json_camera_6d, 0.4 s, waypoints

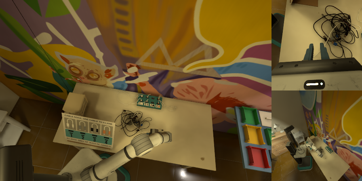R 81 373 1325, -63 17 75, 10 -95 30, 19. Base. Camera 2194, 6 -48 -87
{"arm": {"position": [0.081, 0.373, 1.325], "rotation": [-0.767, -0.260, -0.586, 0.097, -0.950, 0.295], "gripper": 0.019}, "base": [0.000, 0.000, 0.000]}

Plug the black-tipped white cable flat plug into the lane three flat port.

{"arm": {"position": [0.040, 0.319, 1.318], "rotation": [-0.729, 0.130, -0.672, -0.393, -0.883, 0.256], "gripper": 0.019}, "base": [0.000, 0.000, 0.000]}
